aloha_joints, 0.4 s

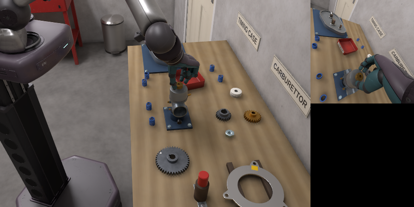R joints -36 59 -55 96 -86 -73 57, 558 95 159, -1 0 -100, 40 92 0, 33, tips 15 23 125, 24 71 125, 7 71 125, -10 41 66, -22 39 60. Torso joints 844. Base. Camera 714 -616 687, -24 72 -65, 95 31 -2
[-0.622, 1.031, -0.958, 1.684, -1.504, -1.281, 0.990, 0.34, 0.015, 0.023, 0.125, 0.024, 0.071, 0.125, 0.007, 0.071, 0.125, -0.010, 0.041, 0.066, -0.022, 0.039, 0.060, 0.844, 0.000, 0.000, 0.000]

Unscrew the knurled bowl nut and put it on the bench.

[-0.950, 0.951, -1.013, 1.955, -1.215, -0.576, 1.730, 0.32, 0.015, 0.026, 0.125, 0.024, 0.068, 0.125, 0.007, 0.068, 0.125, -0.010, 0.041, 0.065, -0.021, 0.039, 0.060, 0.844, 0.000, 0.000, 0.000]
